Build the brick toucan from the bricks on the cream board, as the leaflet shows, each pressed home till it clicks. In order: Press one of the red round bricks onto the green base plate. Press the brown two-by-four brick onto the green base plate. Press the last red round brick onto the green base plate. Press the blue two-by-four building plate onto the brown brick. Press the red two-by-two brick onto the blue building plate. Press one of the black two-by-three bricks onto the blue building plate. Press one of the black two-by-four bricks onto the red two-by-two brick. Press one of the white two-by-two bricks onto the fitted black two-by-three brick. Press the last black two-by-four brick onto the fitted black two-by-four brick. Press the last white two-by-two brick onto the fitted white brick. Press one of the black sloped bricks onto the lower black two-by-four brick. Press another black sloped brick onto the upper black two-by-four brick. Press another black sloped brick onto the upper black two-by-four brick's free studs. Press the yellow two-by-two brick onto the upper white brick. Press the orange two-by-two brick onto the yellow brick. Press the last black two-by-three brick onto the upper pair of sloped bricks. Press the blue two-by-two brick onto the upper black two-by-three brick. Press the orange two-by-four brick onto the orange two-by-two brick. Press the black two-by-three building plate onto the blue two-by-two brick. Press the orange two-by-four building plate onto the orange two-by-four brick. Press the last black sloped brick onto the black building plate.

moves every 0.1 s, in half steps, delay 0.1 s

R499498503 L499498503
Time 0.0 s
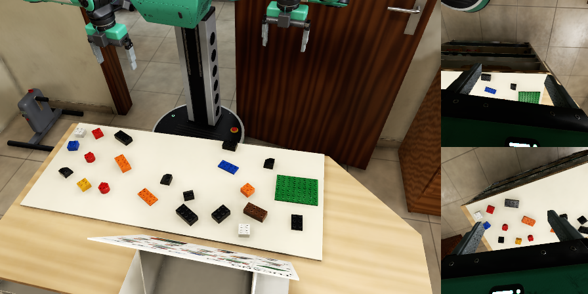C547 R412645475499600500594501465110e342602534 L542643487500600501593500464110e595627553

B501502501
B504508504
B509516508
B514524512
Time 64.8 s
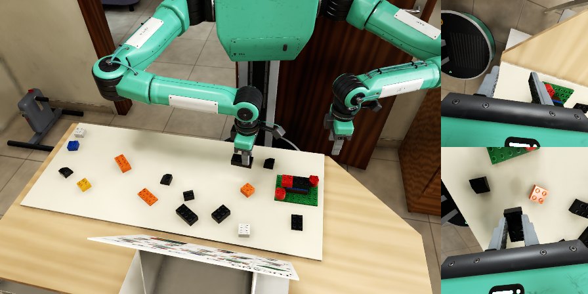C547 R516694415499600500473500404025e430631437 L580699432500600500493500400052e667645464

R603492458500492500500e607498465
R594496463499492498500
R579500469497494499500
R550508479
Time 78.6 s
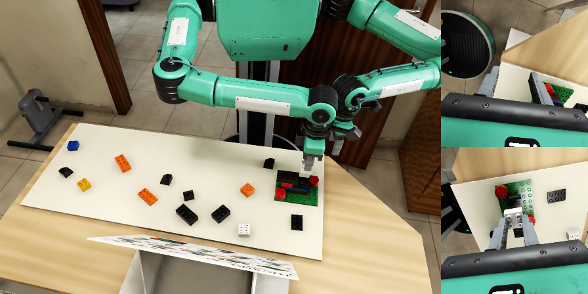C547 R553689401499600500481500402025e465629430 L580699432500600500493500400052e667645464

R500544500
R498522501
hold
hold
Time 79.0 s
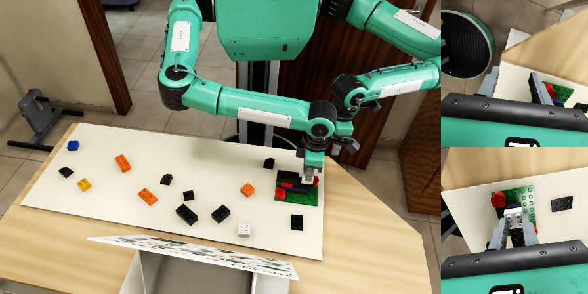C547 R554695401499600500481500402025e466632430 L580699432500600500493500400052e667645464

hold
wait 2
R497498502
R493498504
hold
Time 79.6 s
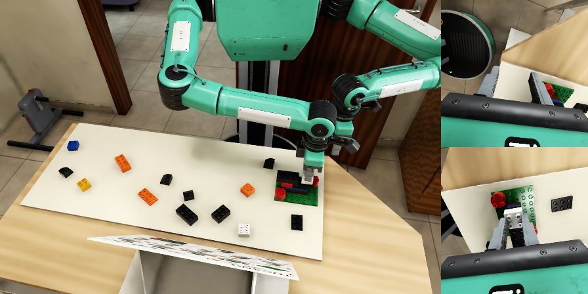C547 R553695401499600500481500402025e466632430 L580699432500600500493500400052e667645464

hold
hold
R495502503
R490506503500502500500
R489506504
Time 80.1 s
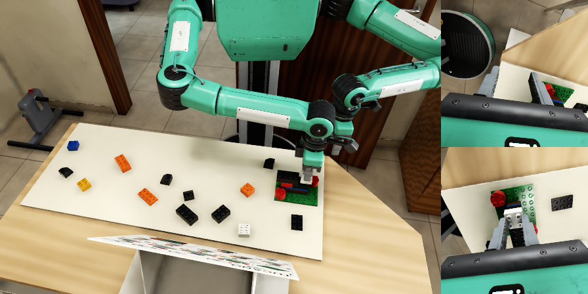C547 R552696401499600500481500402025e465633430 L580699432500600500493500400052e667645464

R493504504
R498502501
R500504500
R500514500
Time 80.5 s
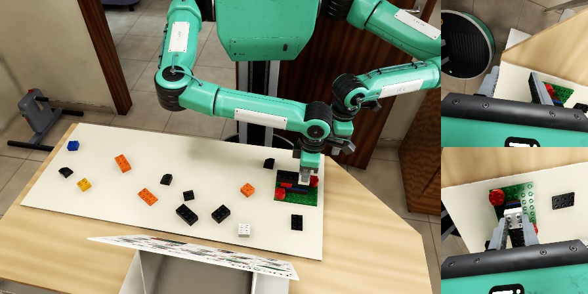C547 R551697401499600500480500402025e464633430 L580699432500600500493500400052e667645464

R498524501
R498522501
hold
R498510501
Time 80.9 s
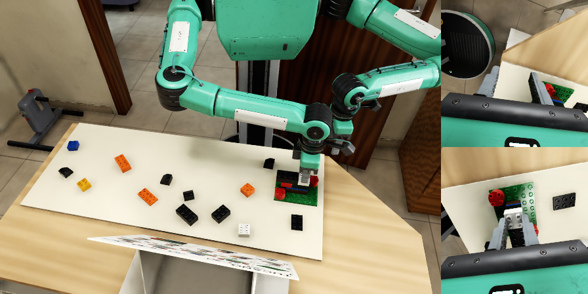C547 R551698401499600500480500402025e464634430 L580699433500600500493500400052e667645464

R498502501
R498500501
hold
hold
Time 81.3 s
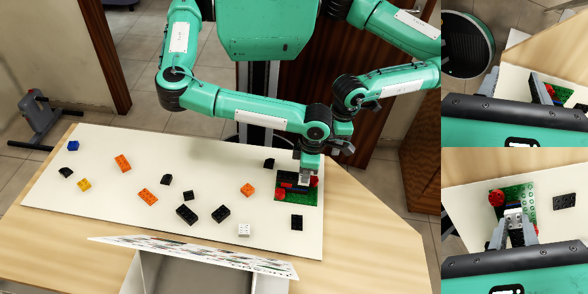C547 R551698401499600500480500402025e464634430 L580699432500600500493500400052e667645464

hold
R498500501500500500527
hold
hold
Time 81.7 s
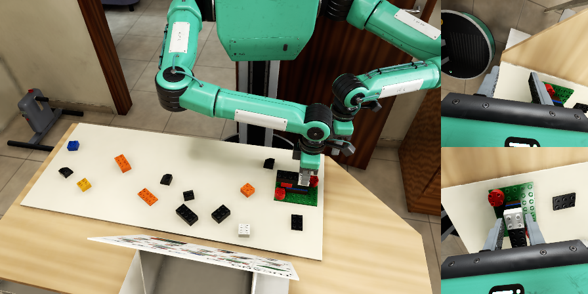C547 R551698401499600500480500402052e464634430 L580699432500600500493500400052e667645464

hold
R497494504
R497482502
R488468500
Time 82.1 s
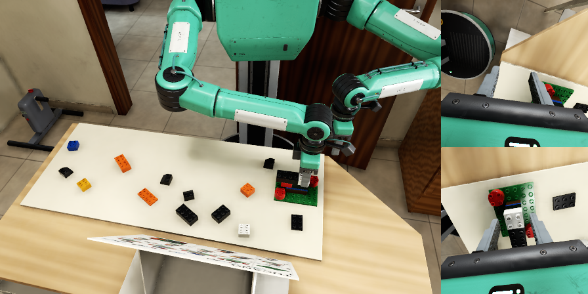C547 R551697401499600500480500402052e464633430 L580699432500600500493500400052e667645464

R460460495500504500500
R429462487500510500500
R401482480500516500500
R388500476500520500500
